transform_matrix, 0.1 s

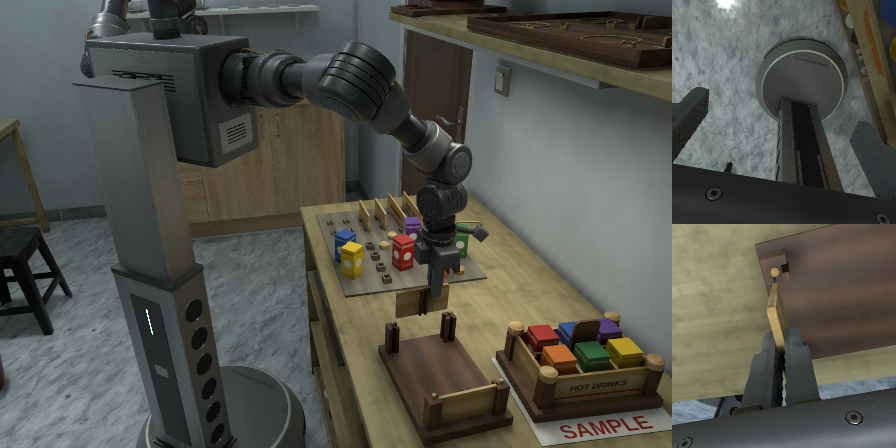R 5 -694 166, 0 0 -100, -73 -68 -1, 5. L 338 189 421, 0 0 -100, 0 -100 0, 110. Base. Camera -850 -935 770, 78 43 -46, 47 -88 -2
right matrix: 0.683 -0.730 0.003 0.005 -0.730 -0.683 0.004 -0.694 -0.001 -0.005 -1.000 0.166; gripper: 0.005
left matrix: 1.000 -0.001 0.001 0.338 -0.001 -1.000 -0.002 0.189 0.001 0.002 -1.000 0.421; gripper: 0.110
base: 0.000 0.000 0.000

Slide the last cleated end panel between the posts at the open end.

right matrix: 0.684 -0.729 0.001 0.005 -0.729 -0.684 0.001 -0.695 0.000 -0.002 -1.000 0.160; gripper: 0.000
